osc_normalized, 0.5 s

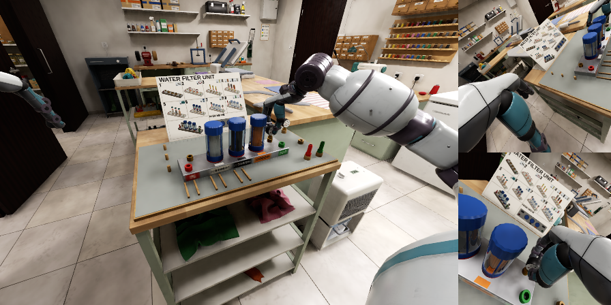R 621 -616 104, 3 -2 -100, 96 -27 3, 18, tips 22 41 152, 34 79 155, 9 79 154. L 797 48 226, 0 -1 -100, -65 76 -1, 119, tips 21 14 152, 30 -130 154, 6 -130 154. Camera 246 -59 389, 64 -56 -52, -66 -75 0

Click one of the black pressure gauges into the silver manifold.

[0.003, 0.001, -0.002, 0.000, 0.000, 0.000, 0.56, -0.001, -0.037, 0.003, 0.001, 0.027, -0.004, 0.001, 0.027, -0.002, 0.000, 0.000, 0.000, 0.000, 0.000, 0.000, -1.00, 0.000, 0.000, 0.000, 0.000, 0.000, 0.000, 0.000, 0.000, 0.000]
